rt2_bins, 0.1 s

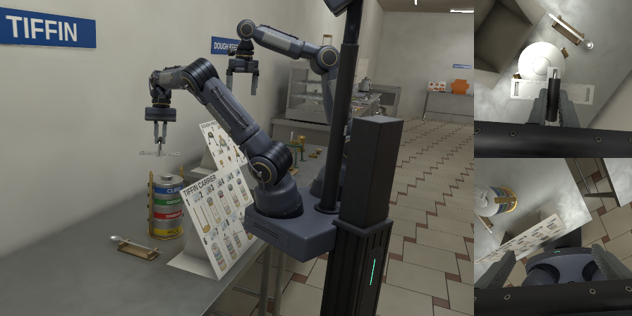R 371 68 538, 0 0 -100, 0 -100 0, 110. L 508 333 347, -22 14 -97, 55 83 0, 15. Base. Camera -731 1037 684, 72 -64 -26, -64 -76 7

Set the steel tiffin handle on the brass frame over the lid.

0 128 128 128 128 128 128 0 118 128 128 127 129 153 254 128 128 128
